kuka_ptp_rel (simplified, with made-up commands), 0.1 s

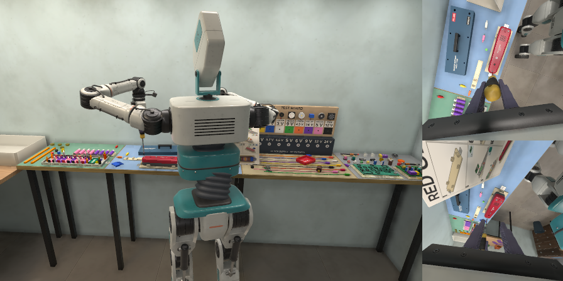R joints 74 38 -62 115 -82 70 -17, 400 18 242, 0 68 -73, -100 0 0, 44. L joints 117 60 -104 107 105 -95 -34, 428 298 231, 0 0 -100, -98 -18 0, 35. Torso joints 381. Base. Camera -1049 264 712, 91 -23 -35, -24 -97 2

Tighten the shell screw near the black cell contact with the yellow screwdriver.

R: PTP_REL {A1 0.02, A2 -0.06, A3 -0.03, A4 -0.03, A5 -0.04, A6 0.01, A7 0.04}
L: PTP_REL {A1 0.04, A2 0.23, A3 0.03, A4 0.25, A5 0.01, A6 0.02, A7 9.09}
L: GRIP(1.4)
